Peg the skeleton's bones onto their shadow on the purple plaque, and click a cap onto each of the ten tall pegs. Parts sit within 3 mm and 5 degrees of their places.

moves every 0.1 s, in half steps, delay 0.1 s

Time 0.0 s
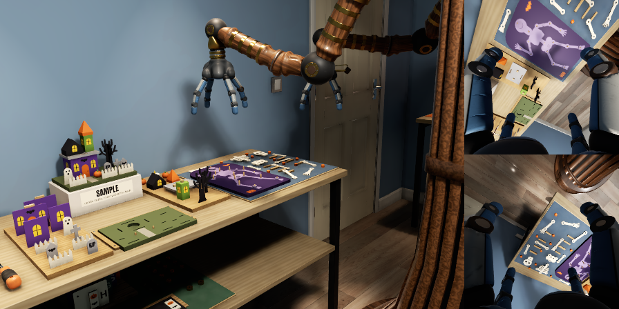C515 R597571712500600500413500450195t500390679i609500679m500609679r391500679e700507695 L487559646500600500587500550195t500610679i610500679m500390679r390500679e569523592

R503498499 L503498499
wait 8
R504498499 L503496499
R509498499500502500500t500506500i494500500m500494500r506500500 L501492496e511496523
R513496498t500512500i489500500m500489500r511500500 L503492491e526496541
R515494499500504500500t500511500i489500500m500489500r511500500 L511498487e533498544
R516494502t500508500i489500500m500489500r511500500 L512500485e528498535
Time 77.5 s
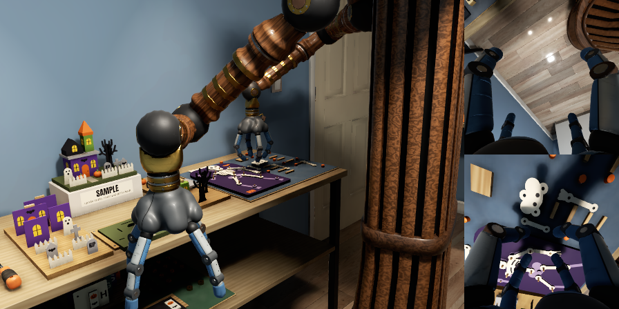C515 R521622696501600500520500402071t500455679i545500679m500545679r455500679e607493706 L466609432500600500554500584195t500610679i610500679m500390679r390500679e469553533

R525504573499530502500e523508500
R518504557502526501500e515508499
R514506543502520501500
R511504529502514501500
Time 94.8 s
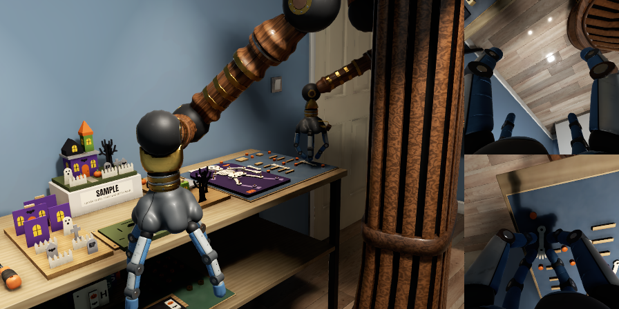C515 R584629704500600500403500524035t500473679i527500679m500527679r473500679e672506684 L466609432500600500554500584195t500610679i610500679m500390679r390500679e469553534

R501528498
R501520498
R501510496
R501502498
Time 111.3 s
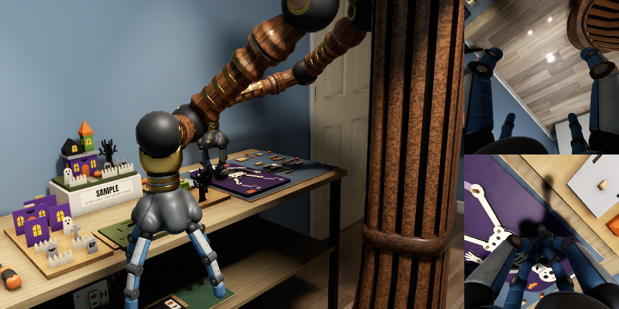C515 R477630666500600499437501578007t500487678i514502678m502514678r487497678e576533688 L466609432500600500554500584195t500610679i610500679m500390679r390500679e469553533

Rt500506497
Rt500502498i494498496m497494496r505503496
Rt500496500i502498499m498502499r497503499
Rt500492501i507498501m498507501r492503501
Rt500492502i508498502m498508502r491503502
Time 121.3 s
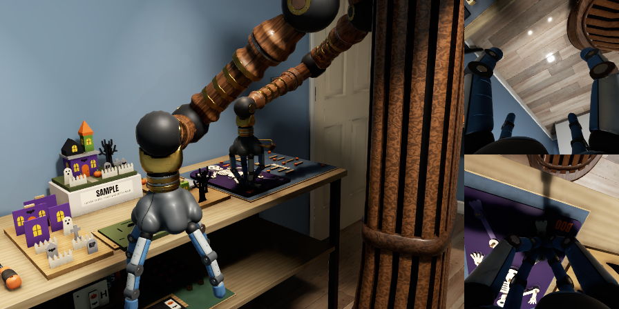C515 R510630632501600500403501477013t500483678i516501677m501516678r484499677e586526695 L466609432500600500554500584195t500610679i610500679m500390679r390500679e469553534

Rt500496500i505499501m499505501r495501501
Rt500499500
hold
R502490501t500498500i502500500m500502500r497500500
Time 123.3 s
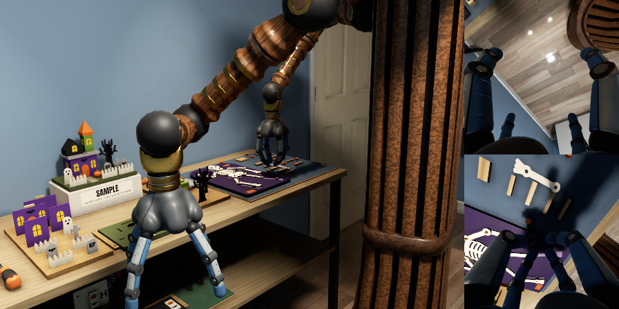C515 R540622671500600500550501414029t500476679i524500679m500524679r475500679e600471706 L466609432500600500554500584195t500610679i610500679m500390679r390500679e469553534

R543504553500426500500
R540504548500430500500e511478498
R538506547500434500500e535498502
R538508543501440498500e541508504
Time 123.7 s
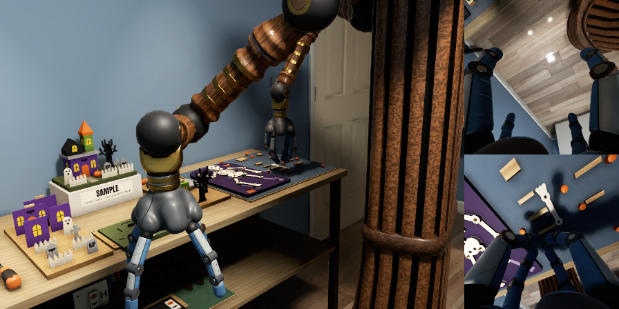C515 R549623683499600500588500453029t500476679i524500679m500524679r475500679e604465706 L466609432500600500554500584195t500610679i610500679m500390679r390500679e469553533

R530508534500450500500e533512503
R520508526500460500500e527510503
R515508518502472501500e516512502
R511506512502482501500e510510501
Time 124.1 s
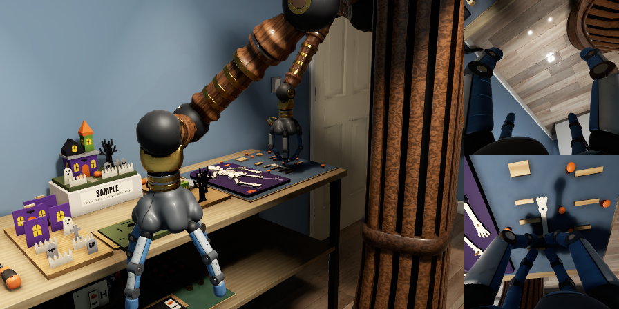C515 R555625690500600499599500487029t500476679i524500679m500524679r475500679e611467706 L466609432500600500554500584195t500610679i610500679m500390679r390500679e469553534

R506504506500490500500e516516502
R504504501500496500500e516520502
hold
hold
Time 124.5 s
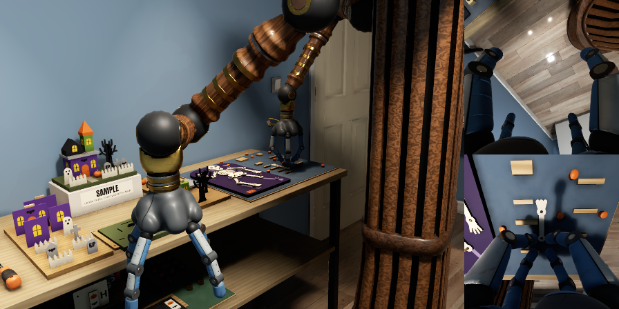C515 R556626692500600500600500493029t500476679i524500679m500524679r475500679e614470706 L466609432500600500554500584195t500610679i610500679m500390679r390500679e469553534

hold
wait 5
R499498496
hold
hold
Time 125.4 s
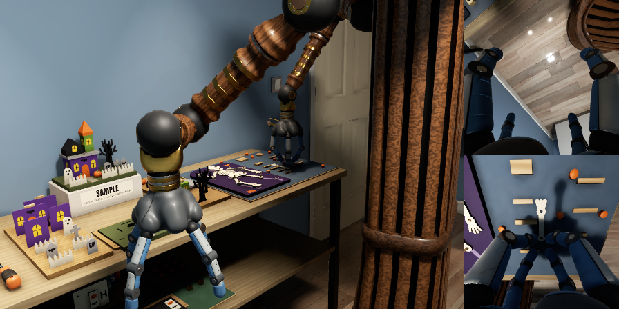C515 R556626692500600500600500493029t500476679i524500679m500524679r475500679e614470706 L466609432500600500554500584195t500610679i610500679m500390679r390500679e469553534

R501512498500498500500e512526502
R501526498e525554502
R501530498e521558501
R503526499e519546500
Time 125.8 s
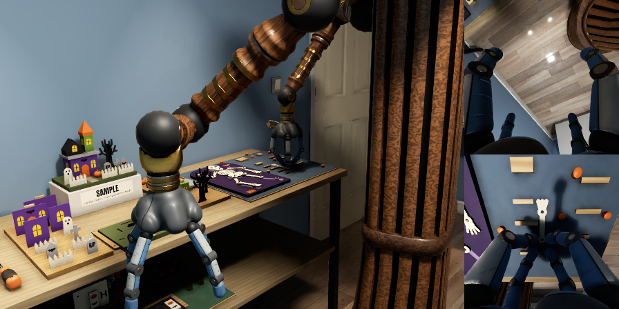C515 R556630691500600499600500494029t500476679i524500679m500524679r475500679e618478706 L466609432500600500554500584195t500610679i610500679m500390679r390500679e469553533

R501516496e515534499
R499508497e513528498
R501504498e509518499
Re500506500
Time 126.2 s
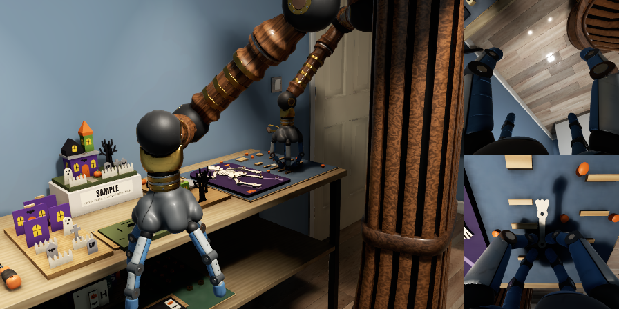C515 R556634692500600499600500494029t500476679i524500679m500524679r475500679e622484706 L466609432500600500554500584195t500610679i610500679m500390679r390500679e469553534

hold
Rt500503500i497500500m500497500r503500500
Rt500509500i491500500m500491500r508500500
Rt500512500i488500500m500488500r512500500
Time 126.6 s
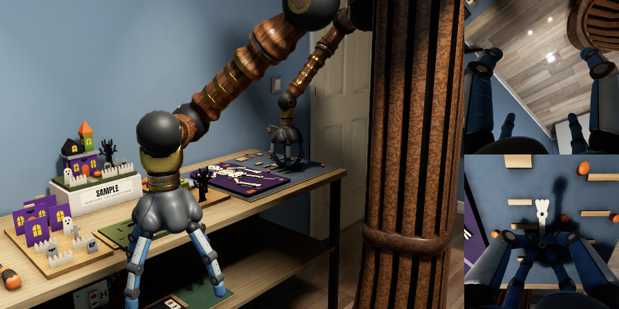C515 R556634691500600500600500494023t500479679i522500679m500522679r478500679e622483706 L466609432500600500554500584195t500610679i610500679m500390679r390500679e469553534

Rt500503499i495500498m500495498r505500498
Rt500504497i492500495m500492495r508500495
Ri495500496m500495496
Rt500505498i493500497m500494498r508499497
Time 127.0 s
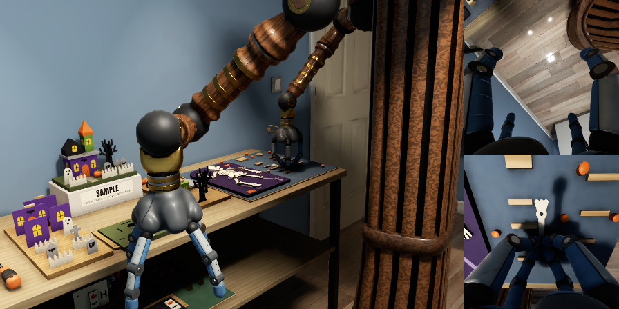C515 R556634691500600500600500494009t500485678i515500677m500513676r484501677e622483706 L466609432500600500554500584195t500610679i610500679m500390679r390500679e469553534

Rt500505498i493500497m500495498
Ri492499497m500494498r508499497
Rt500506498i491499496m500493497r508499496
Rt500506497i490499495m500492496r509499495
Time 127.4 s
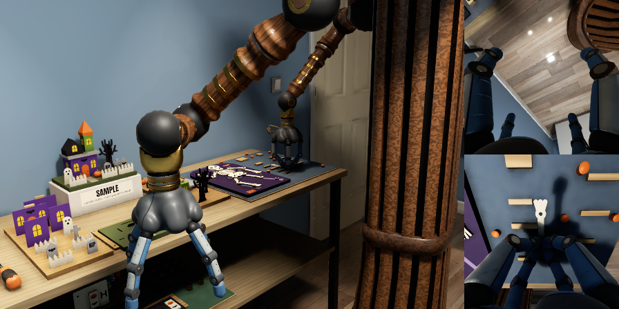C515 R556634691500600500600500494007t500486678i514502678m500512677r486501678e622483706 L466609432500600500554500584195t500610679i610500679m500390679r390500679e469553534

R500498500t500507496m500492495r510499495
R500486500i490498494
R499472497
R496460494502508501500
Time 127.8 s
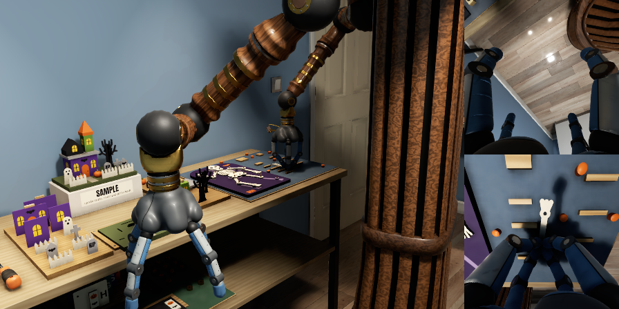C515 R556631692500600500600500494004t500487677i513503678m500511676r488500677e622481706 L466609432500600500554500584195t500610679i610500679m500390679r390500679e469553534

R494458487501520498500e513488498
R485460478501542498500e536522496
R475466468500562500500e538544494
R470476464500574500500e518548496
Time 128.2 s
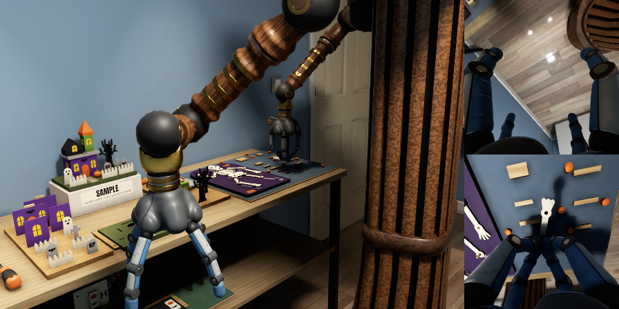C515 R552622686500600500591500458004t500487677i513503678m500511676r488500677e629483705 L466609432500600500554500584195t500610679i610500679m500390679r390500679e469553534

R468488459498580499500e505550498
R466494458498582499500e499552497
R466498458500582500500
R467500456500582500500
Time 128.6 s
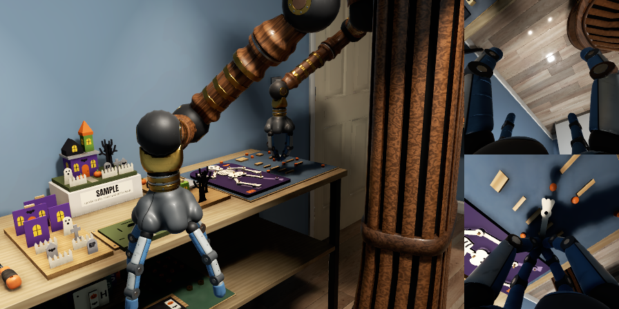C515 R545621679500600499556499417004t500487677i513503678m500511676r488500677e630495704 L466609432500600500554500584195t500610679i610500679m500390679r390500679e469553534

R469500457499584502500
R468498459499584502500
R468498459500582500500
R468500459500582500500
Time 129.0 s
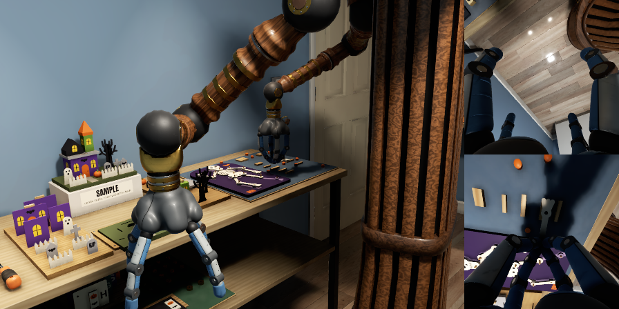C515 R538621670499600499496499400004t500487677i513503678m500511676r488500677e629510701 L466609432500600500554500584195t500610679i610500679m500390679r390500679e469553534

R466502458500582500500
R467504456499582502500
R470504460499580502500
R474504465502572501500
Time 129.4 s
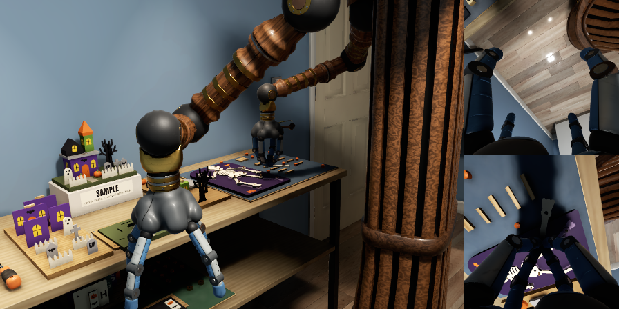C515 R530622662498600499439498421004t500487677i513503678m500511676r488500677e627526696 L466609432500600500554500584195t500610679i610500679m500390679r390500679e469553534

R477506469502562501500
R480506472500550500500
R484506479500540500500
R490504486501528503500
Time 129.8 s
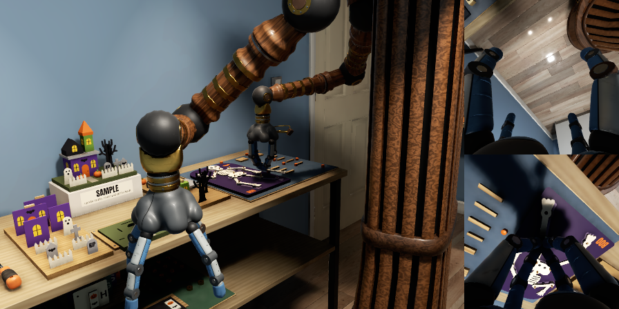C515 R525623656498600500413498451004t500487677i513503678m500511676r488500677e624538690 L466609432500600500554500584195t500610679i610500679m500390679r390500679e469553534

R495504490501518503500
R496504492500510500500
R498504495500506500500
hold
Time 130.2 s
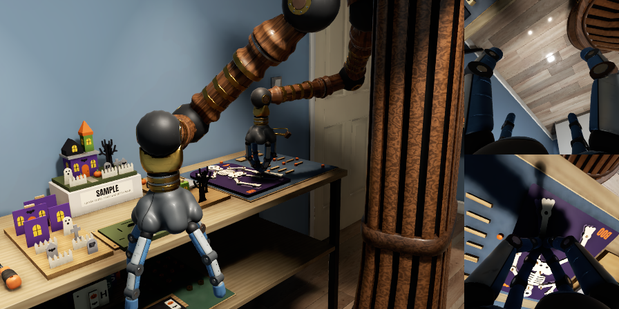C515 R524625655497600501408498460004t500487677i513503678m500511676r488500677e624541689 L466609432500600500554500584195t500610679i610500679m500390679r390500679e469553534

hold
hold
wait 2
R500496500501492498500
R500492500501482496500
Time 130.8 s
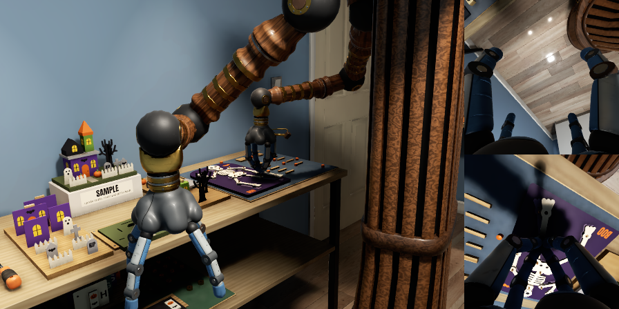C515 R524624655498600501409498458004t500487677i513503678m500511676r488500677e623541689 L466609432500600500554500584195t500610679i610500679m500390679r390500679e469553534

R500494500501478496500
R498498499503480497500
R499498497501486498500
R503498499501492498500
